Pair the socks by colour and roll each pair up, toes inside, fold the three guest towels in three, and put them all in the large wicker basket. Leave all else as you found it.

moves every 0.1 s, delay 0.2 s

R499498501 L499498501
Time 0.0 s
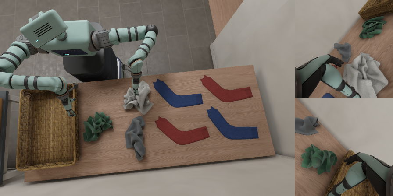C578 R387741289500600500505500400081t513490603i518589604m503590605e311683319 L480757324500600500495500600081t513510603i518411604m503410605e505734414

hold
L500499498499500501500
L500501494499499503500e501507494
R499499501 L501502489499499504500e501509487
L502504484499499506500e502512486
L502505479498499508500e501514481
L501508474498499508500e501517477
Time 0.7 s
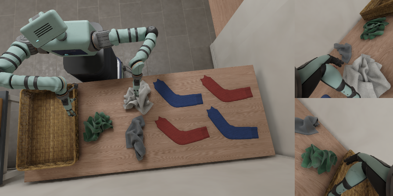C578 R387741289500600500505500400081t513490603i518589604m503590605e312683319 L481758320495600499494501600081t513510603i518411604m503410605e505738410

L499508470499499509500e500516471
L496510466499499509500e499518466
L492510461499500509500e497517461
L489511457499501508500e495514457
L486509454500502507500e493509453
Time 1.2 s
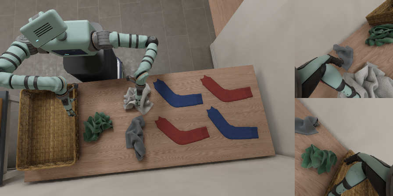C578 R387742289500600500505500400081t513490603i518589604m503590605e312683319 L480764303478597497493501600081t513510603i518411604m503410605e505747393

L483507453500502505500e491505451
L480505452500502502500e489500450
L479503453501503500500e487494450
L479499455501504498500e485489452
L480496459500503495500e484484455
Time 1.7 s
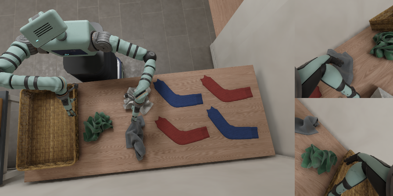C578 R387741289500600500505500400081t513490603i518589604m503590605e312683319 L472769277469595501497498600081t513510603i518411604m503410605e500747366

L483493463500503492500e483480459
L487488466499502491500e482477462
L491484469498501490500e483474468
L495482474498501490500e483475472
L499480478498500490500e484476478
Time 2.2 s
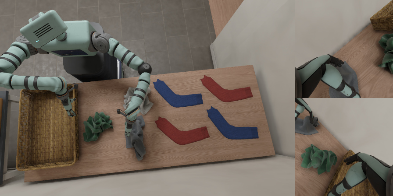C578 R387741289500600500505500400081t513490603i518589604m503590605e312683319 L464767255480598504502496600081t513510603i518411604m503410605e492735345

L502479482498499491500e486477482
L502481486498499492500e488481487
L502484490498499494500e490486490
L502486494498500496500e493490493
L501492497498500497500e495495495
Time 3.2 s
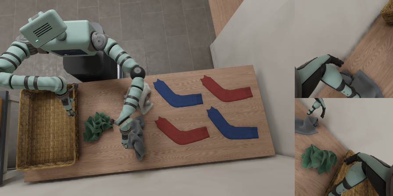C578 R387741289500600500505500400081t513490603i518589604m503590605e312683319 L466755242500600500501500600081t513510603i518411604m503410605e485721337

hold
L498498502
L498497503
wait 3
R499499502500500499500
R501501504502501498500
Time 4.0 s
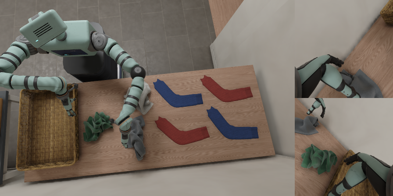C578 R387741289500600500505500400081t513490603i518589604m503590605e312683319 L466755242500600500501500600081t513510603i518411604m503410605e485721337

R504503507505503495500e501502499
R507505510509505492500e501502499
R510506514513507489500e500505497
R514506518516509486500e500505497
R517506522520512483500e501507496
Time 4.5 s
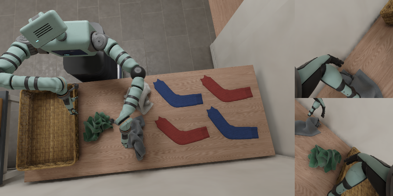C578 R391744293512598513498513401081t513490603i518589604m503590605e312684318 L466755242500600500501500600081t513510603i518411604m503410605e485721337

R521504525524515481500e501507496
R525500527528519480500e501507496
R528495527532523478500e501508496
R530489526536527477500e500508496
R532482522540532478500e499510495
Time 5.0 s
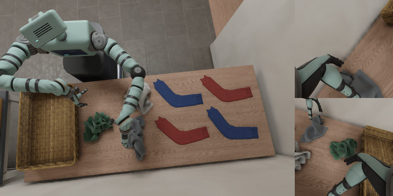C578 R405745308554571545482562423081t513490603i518589604m503590605e312686317 L466755243500600500501500600081t513510603i518411604m503410605e485721337

R533475516544535478500e502511494
R533470508549538479500e501510495
R530466497553541481500e500511495
R526467485556542482500e499514494
R521468474559543483500e501513495
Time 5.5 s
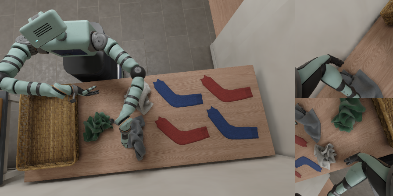C578 R425730313597506521491599513081t513490603i518589604m503590605e313690315 L466755243500600500501500600081t513510603i518411604m503410605e485721337

R515473465561542485500e502512495 Le497499497
R509480458561542486500
R502489453560542487500
R496498450557541487500 L499497501
R490507451552541488500
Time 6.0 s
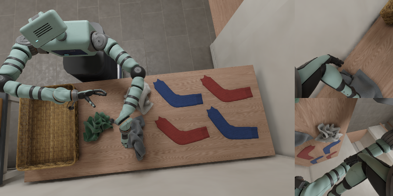C578 R432718290580505441556528578081t513490603i518589604m503590605e314695313 L466755243500600500501500600081t513510603i518411604m503410605e485721337

R485516456549540491500e506511496
R481524465547538493500e505512496
R478530474545536494500e506509497
R477531483542534496500e507506498
R478532492538531498500e506507498
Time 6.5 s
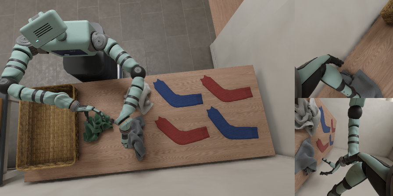C578 R423731267532564430593466511081t513490603i518589604m503590605e316699311 L466754242500600500501500600081t513510603i518411604m503410605e485721337

R479530499534528500500e506507498
R481527505531524501500e505505499
R483523509527521502500e507504499
R486519512523517502500e504505499
R489515512519514502500e504505499
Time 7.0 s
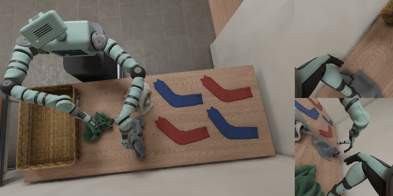C578 R412748267506597474582481446081t513490603i518589604m503590605e319701311 L466754242500600500501500600081t513510603i518411604m503410605e485721337

R491510510515511502500e505504499
R493506508511507502500e504504499
R495503505506504501500
R497500503502502500500
hold
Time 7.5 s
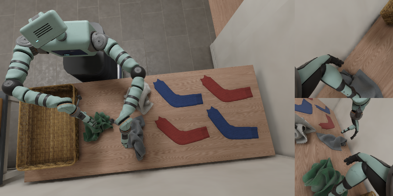C578 R407755272500600500571500429081t513490603i518589604m503590605e320703311 L466755242500600500501500600081t513510603i518411604m503410605e485721337

hold
R499498501500500500500
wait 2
B500504500
B500510500
B500515501
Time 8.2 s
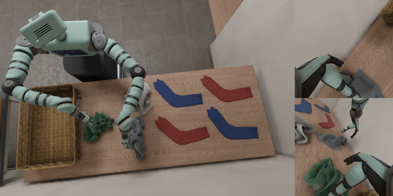C578 R407755273500600500570500429081t513490603i518589604m503590605e320702311 L466754242500600500501500600081t513510603i518411604m503410605e486721337

B500521501
B500527501
B501532501
B501537502
B500542502
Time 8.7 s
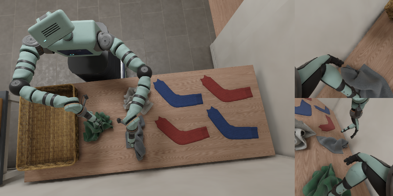C578 R421755273500600500570500429081t513490603i518589604m503590605e333702311 L479754243500600500501500600081t513510603i518411604m503410605e499721338

B500547502
B501551502
B501555502
B500559502
R500499501 B500562502
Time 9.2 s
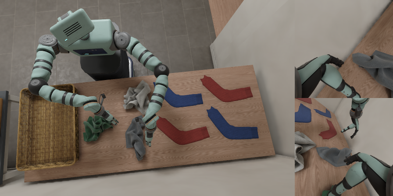C578 R449755275500600500571500430081t513490603i518589604m503590605e361702312 L508754245500600500500500600081t513510603i518411604m503410605e526721340

B501565503
B501567503
B500569503
B500571503
B501571503
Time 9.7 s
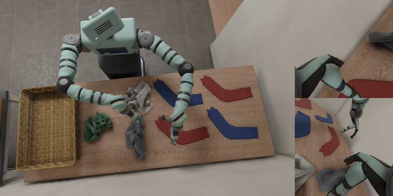C578 R487755277500600500572500430081t513490603i518589604m503590605e399703313 L546755248500600500499500600081t513510603i518411604m503410605e564721343

B501572502
B500572502
B500572503
B501571503
B501569503
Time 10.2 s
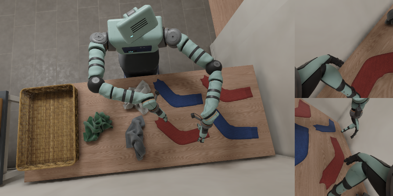C578 R529755280500600500572500431081t513490603i518589604m503590605e440703316 L588755252500600500498500600081t513510603i518411604m503410605e604721347

B500567503
B500565503
B501563502
B501559502
B500555502
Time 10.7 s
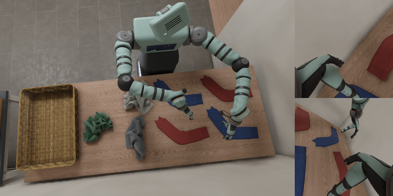C578 R567755284500600500573500432081t513490603i518589604m503590605e478702318 L627754256500600500497500600081t513510603i518411604m503410605e642721351

B500552502
B501547502
B501543502
B500538502
B500533501
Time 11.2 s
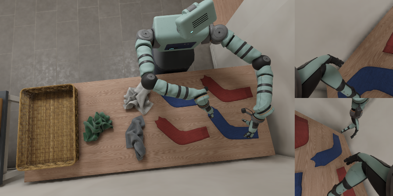C578 R596755286500600500574500432081t513490603i518589604m503590605e506702320 L656755259500600500496500600081t513510603i518411604m503410605e671721354

B500527501
B500522501
B500516501
B500510500
B500504500
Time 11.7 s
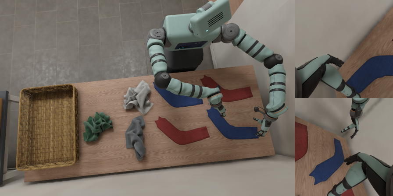C578 R611755288500600500574500433081t513490603i518589604m503590605e521702321 L671755261500600500496500600081t513510603i518411604m503410605e685721356

hold
hold
hold
hold
R502502500t500501501i500499501m500498500 L501502500t500499501i500501501m500502500
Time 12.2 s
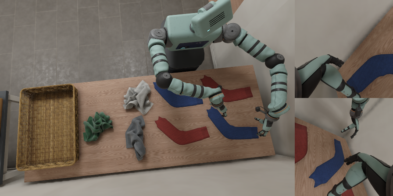C578 R611755288500600500574500433081t513490603i518589604m503590605e522702321 L671754261500600500496500600081t513510603i518411604m503410605e686721357

R503506499t500505501i500497501 L501506497t500495501i500503501
R505511498t500517504i500489503m500494501 L501511495t500498501i500502501
R507514498500501500500t500506501i500496500m500496500 L502514494t500494501i500504500m500505500
R507515498t500503500m500495500 L502515494i500503500m500505500
R507515498i500503498m500496499 L502515494t500494500i500504500m500505500
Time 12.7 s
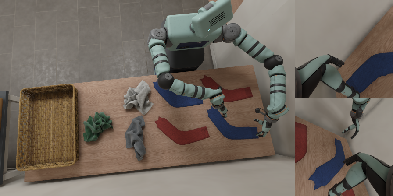C578 R614760287500600500574500432070t513500606i518580607m503585606e525706321 L673760259500600500496500600080t513507604i518415605m503413605e685723355

R506515498i500503498m500496500 L503515495t500496500i500504500m500505500
R505515498499501500500t500503499i500500498m500495500 L502515495t500496500i500505500m500505500
R505515498499502500500t500500499i500496498m500495500 L501515495t500495500i500504500m500505500
R504515498t500502499i500507498m500495500 L501515496t500495500i500504500m500505500
R503515499500501500500t500504500m500495500 L501515496500499500500t500495500i500504500m500505500
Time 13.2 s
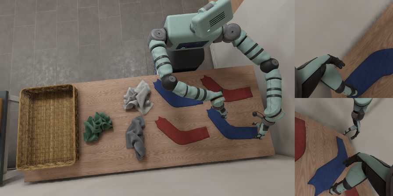C578 R619769285500600500572500431065t513500605i517578606m504579605e531712321 L675769255500600500496500600065t513499605i518422605m504421605e682728352

R503514499m500495500 L499514496t500495500i500504500m500505500
R502514499500501499500t500505500m500495500 L500514497t500495500i500504500m500505500
R501515500500502499500t500504500m500495500 L500514498t500496500i500504500m500505500
R501515499t500504500m500495500 L499514498t500496500i500504500m500505500
R501514500500502500500t500504500m500495500 L498514498t500496500i500504500m500505500
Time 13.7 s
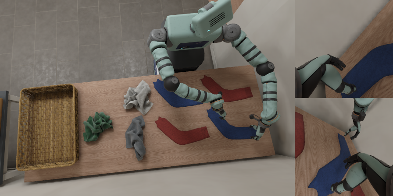C578 R621779283500600500571500429061t513505605i518587605m504571605e534718321 L676779252500600500495500600052t513492605i518428605m504428605e679733349

R500514500t500504500 L499514499t500496500i500505500
R500513500499502500500t500504500m500497500 L499513499t500493500i500505500
R499511500t500504500e506506502 L499510500t500499500i500502500m500502500
R499507501500501500500t500504500 L499506500t500494499i500505499m500503499
R499502502t500506500i500494502m500498500 L498502501t500501500i500501500m500501500
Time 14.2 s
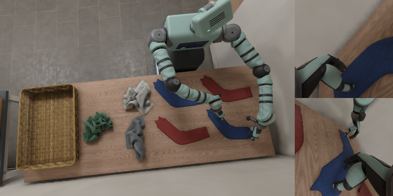C578 R621787283500600500568500427053t513510605i518587605m504566605e536723321 L676787250499600500495500600040t513486605i517434605m504433605e676737348

Rt501517497i500486503m500494499 L498499502
Rt500501500i500495500m499500500
Ri500494499m500502500
Rt499492501i500497498
Ri500493499
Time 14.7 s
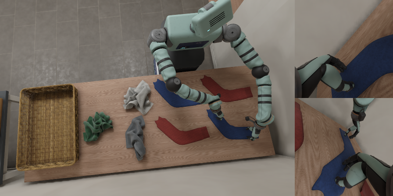C578 R621788283500600500568500427040t513518604i518577606m503564605e537723322 L675788250500600500495500600039t513486605i517435605m504434605e676738347

Ri500490500
R498497502t500510498i500496500m500496499
Rt500499500i500499500m500499500
Rt500498500i500497500m500501500
Rm500502501
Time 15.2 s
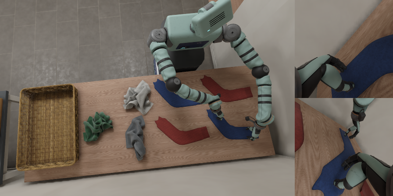C578 R621788283500600500568500427035t513518604i518569606m504564605e537723321 L676788250500600500495500600039t513487605i517435605m504434605e676738347

hold
hold
R498499502 L499499502
R498500502 L499500502
R499501501 L498501502
L498501502
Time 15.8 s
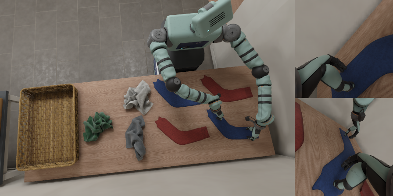C578 R621788283500600500568500427040t513513604i517566606m504566606e536723321 L676789250500600500495500600039t513487605i517435605m504434605e676738347

R499499501
R498500501 L499499502
L499499502
R499500502 L499499501
L499499501
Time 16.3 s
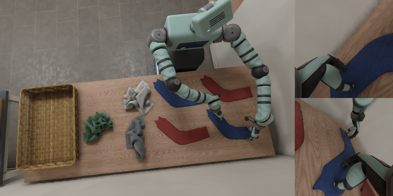C578 R621789283500600500568500427040t513513604i517566606m504566606e537724321 L675790250500600500495500600039t513487605i517435605m504434605e675739347

R499499501 L499499502
R499499501
R499500502 L498499502
R498500502 L498500502
L499500502
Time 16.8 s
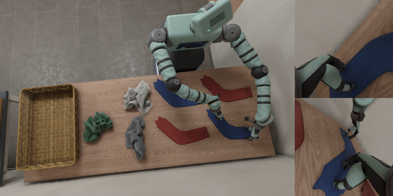C578 R621790283500600500568500427040t513513604i517566606m504566606e537724322 L676790250500600500495500600039t513487605i517435605m504434605e675739347

R499499501 L499500502
R499499501 L498500502
hold
hold
hold
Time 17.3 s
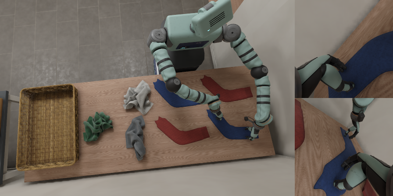C578 R621790283500600500568500427040t513513604i517566606m504566606e537724322 L675791250500600500495500600039t513487605i517435605m504434605e675739347

R499499501 L499499502i500499500
R499500501
L499500502i501499500
Lt499501500
R499500501
Lm499501500
L499501502
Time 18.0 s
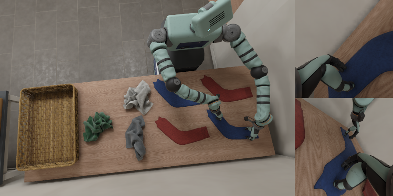C578 R621791283500600500568500427040t513513604i517566606m504566606e537725322 L676791250500600500495500600039t513487605i518435605m504434605e675740347

R499499501
R499500501 L499500502
hold
R499499501
R499500501 L499501502
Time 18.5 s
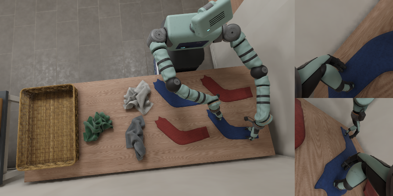C578 R621791283500600500568500427040t513513604i517565606m504565606e537725322 L675791250500600500495500600039t513487605i518434605m503435605e675740347

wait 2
Lt500501500i499500500m500500501
Rt500502500i500498499m500498499 Lt500499500i500502500m500502501
Rt500505499i500496499 Lt500494500i500504500m500502500
R499500501t501511499i500493499m500496499 Lt501487498i500508499m500504499
Rt501516497i500490498m500495499 L499500502t501482496i500511498m501506498
R498500501t501511498i500492499 Lt501487497i500508498m500505499
R498500501t500504499i500496500m500497500 Lt500496499i500504499
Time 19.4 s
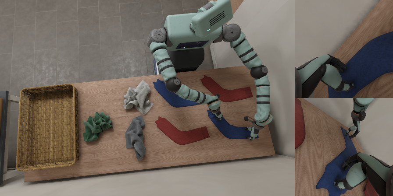C578 R621792283500600500568500427030t513519604i517561605m504563604e537726322 L676792250500600500495500600029t513480604i518439605m503437605e675740347

Rt500499501m500498501 L499500502t500502502i500500501m500502501
R499500502t499496502i500500501 Lt499505502i500498501
hold
Li500499501m500501501
R499501501m500499500 L499500501
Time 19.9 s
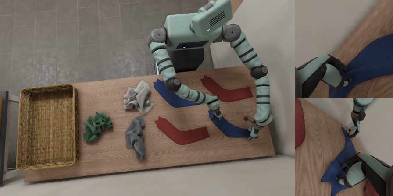C578 R621792283500600500568500427020t513525603i517556605m504558605e537726322 L676792250500600500495500600018t513474603i518444604m504442604e675740347

Rt500498500i500501500 Lt500503501i500499501m500500501
Rt500495501i500503501m500502501 Lt500505501i500496501m500498501
Rt500493501i500505501m500504501 Lt500507501i500494500m500496500
Rt500493501i500506501 Lt500507500i500494500
Rt500493500i501506500m500504500 Lt500507500i500494500m500495500
Ri501506500
Rt500495500m500503500 Lt500505501m500497501
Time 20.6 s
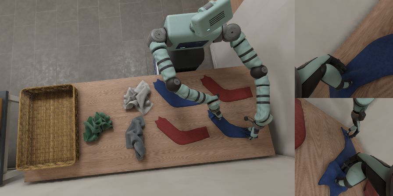C578 R621792283500600500568500427027t513519604i517559605m504560605e537726322 L676792250500600500495500600028t513480604i518440605m503440605e675740347

Rt500499501i500501501m500500501 Lt500501501i500499501m500499501
Rt500506500i500498500m500499500 Lt500494500i500503500m500501500
Rt501516497i499491498m500496499 Lt501484496i500509498m500504499
R499501500t502525493i499485496m500492498 Lt502475493i500515496m500508498
Rt502522493i499486496m500492498 L499500501i500514496m500508498
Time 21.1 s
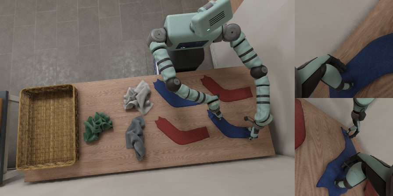C578 R621792283500600500568500427027t513521604i518559605m504561605e537726322 L676791250500600500495500600027t513479604i518441605m503439605e674740347

Rt501513496i500491498m500494499 Li500509498
R498499502t500502500i500497500m500497500 Lt500498500i500503500m500503500
Rt500497502i500499501m500499501 L498499503t499502502i500500501m500501501
R499500502t499496502i500500501 Lt499505502i500499501
Rt499495502i500501501m500500501 L499500502t499505502m500500501
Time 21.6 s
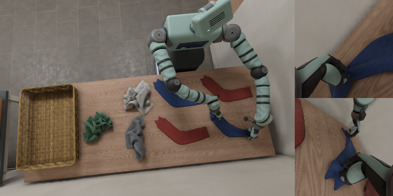C578 R621792283500600500568500427003t514536601i517550603m504554603e537726322 L675792250500600500495500600003t514464601i518450603m504447603e675740347

Rt499495502 Lt499505502i500498501m500500501
R499501501i501502501m500500501 L499501501t499505502m500499501
Rt500496501 Li500497501
Lt500504501m500499501
Rt500497501i500502501
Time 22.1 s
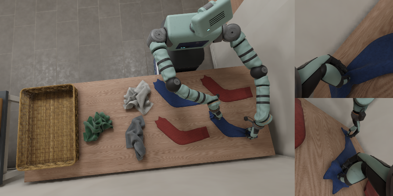C578 R621792283500600500568500427009t513530603i518550604m504553604e537726322 L675792250500600500495500600008t513469603i518449604m504447604e675740347

R499501501t500497501i500503501m500501501 Lt500504501i500497501
Rt500495501i500505501m500502501 Lt500506501i500496501m500497501
Rt500493501i500506501m500503501 Lt499507501i500495501
Rt500493501 Lt499508501i500495501m500496501
Rt500493501i500505501m500503501 L499501501t499507501i500495501
R499501500t500496501i500503501m500501501 Lt500504501i500498501m500499501
Lt500498500i500501500
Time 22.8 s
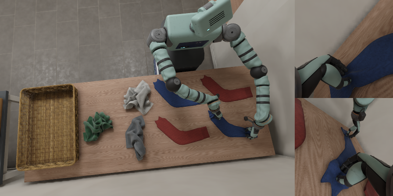C578 R621792283500600500568500427017t513524604i517554605m504555605e537726322 L675792250500600500495500600017t513475604i518446605m504445604e674740347

Rt500502500i500501500 Lt501491498i500505499m500502500
R499500501t500507498i500497499m500499499 Lt502484496i500508498m500504499
Rt501512497i500494498m500497499 Lt502484495i500509497m500505498
Rt502518494i500490497m500494498 Lt502482493i499511496m500507498
Rt503522490i500486495m500492497 Lt501486494i499510496
R498500501t503524487i499484493m500490496 L499499502t502483492i499513495m500506498
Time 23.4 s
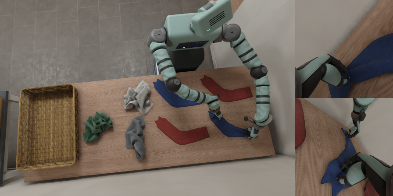C578 R621792283500600500568500427009t513531603i517551604m504554604e537726322 L675792250500600500495500600001t514464601i518452603m504449603e675740347

Rm500492497 Lt502484492
Rt503520490m500494498 Lt502486494i500511496m500505499
R499500501t504517492i502486495 L499500502t501489496i501509497m500504500
Rt504515494i503487496m500496499 Lt501493498i501507498m500502500
R499501501t503511496i503489497m500497499 Lt500497499i500505499
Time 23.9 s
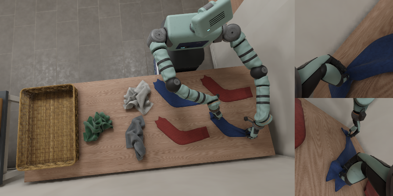C578 R621792283500600500568500427000t512537601i514549603m503548603e537726322 L675792250500600500495500600000t514464602i517452604m503452604e675740347

Rt502507498i502492498m500498500 Lt500499500i500503499m501501500
Rt501505498i501493498
Lt500496499i500504499m500502500
Rt501507498i500493498 Lt500494498i500505498
R499501501t502516493i500487495m501495498 Lt501486494i499511496m500505498
Rt503524487i499482491m501492496 Lt502478488i499516492m501508496
Rt504527484i499479490m501490496 Lt503473484i499520490m501510495
Rm500490495 Lt504473483
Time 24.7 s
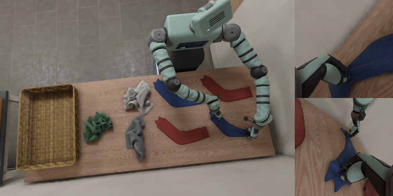C578 R621792283500600500568500427000t514536602i518548604m504548604e537726322 L675792250500600500495500600000t514464602i517453604m504452604e675740347

Rt503528483 Lt504473483m500510495
R499501501i498478489m500490495 L500500501t504472483i500521489
R499501501
Li500522489m500510495
hold
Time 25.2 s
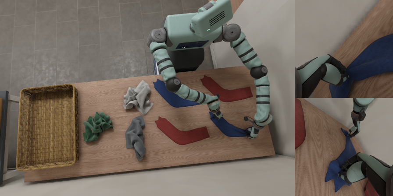C578 R621792283500600500568500427000t514536602i517548605m504547604e537726322 L676792250500600500495500600000t514463602i518453604m504453604e675740347

hold
Lt504472483m501509496
hold
Li499522489
R498494501e501497503 L499493502e495496498
R498484501499500500500e503488507 L499483502m501510495e490486499
R499476501t504529482i499477488m500490495e504482511 L499474502499500500500i498523488e485478498
R498473503e505482512 L498471504t504472483e481476497
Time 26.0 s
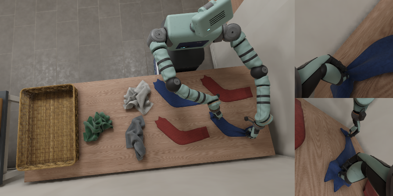C578 R621789283500600500568500427000t514536602i517548605m504546604e537722323 L676789250500600500495500600000t513463602i518453605m503456603e674737347

R498476503e506484512 L498476504e475477494
R498485502e508489513 L498484502t504471483e468479491
R499494500501501500500e507497509 L498494501501500499500e470487490
R499500500e505503504 L498501502m502509495e481496493
L499502501t504471482e492501496
